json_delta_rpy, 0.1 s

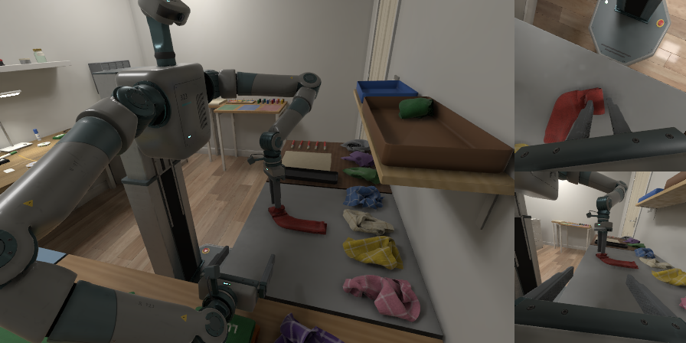R 401 -303 854, 0 97 -24, 100 0 -1, 125. L 403 48 794, 8 -13 -99, -52 84 -15, 33. Camera 591 -769 1377, -27 85 -46, 96 28 -5

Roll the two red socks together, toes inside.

{"left": {"position": {"x": -0.3, "y": -0.1, "z": -3.0}}}
